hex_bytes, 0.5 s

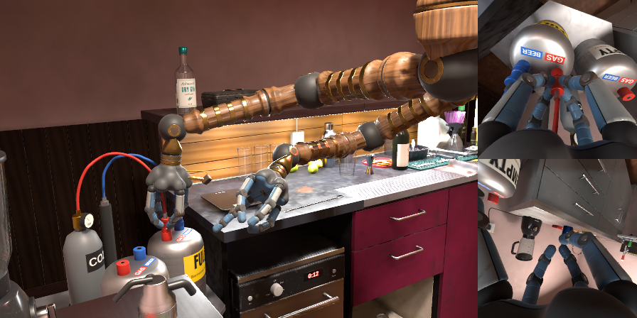R 9 374 975, -44 43 -79, 66 -45 -61, 148, tips 0 -150 153, 17 0 179, 0 18 179, -17 0 179. L -231 426 1135, -14 99 0, 67 10 -73, 18, tips 0 17 177, 17 -1 178, 0 -20 178, -20 0 178. Base. Camera 720, -1 21 98, 100 4 0

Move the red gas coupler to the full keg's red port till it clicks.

8008008008008008003E6800800800800800800800800800800800800865864756800800800D9F8008DA84492C7FE86E7FE6F08576EF7FC85F800800800
